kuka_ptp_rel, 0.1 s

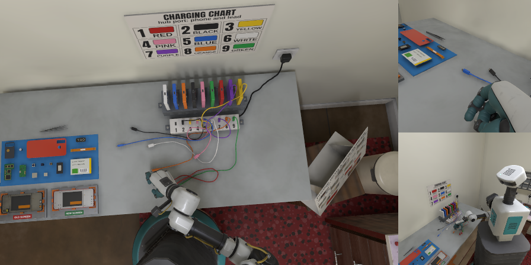R joints -32 28 132 21 -49 44, 328 -239 906, 15 46 -87, 96 -28 2, 10, tips 18 29 107, 18 65 108, 7 43 74, -10 40 66, -21 39 60. Torso joints 430. Base. Camera 199 -387 2091, 13 -11 -99, -70 -72 -1

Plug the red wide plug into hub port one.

PTP_REL {A1 0.04, A2 0.05, A3 -0.06, A4 0.06, A5 0.02, A6 0.01}
GRIP(10.5)
SET_base({forward 0.6, left 0.5, turn_left -1.92})
